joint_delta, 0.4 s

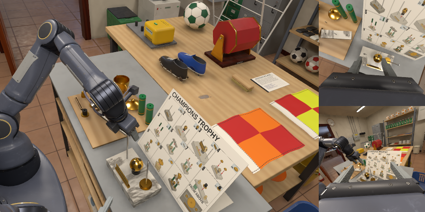R joints 19 -18 -45 120 58 92 64, 283 -344 358, 75 66 -7, 65 -75 -12, 110. L joints -6 43 60 98 112 -87 100, 427 -18 230, 38 11 -92, 30 -95 0, 58. Torso joints 540. Base. Camera 155 -562 876, 44 62 -65, 86 -50 10

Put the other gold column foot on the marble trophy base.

R500500500500500499499500 L642441499516498530453500 B500500500
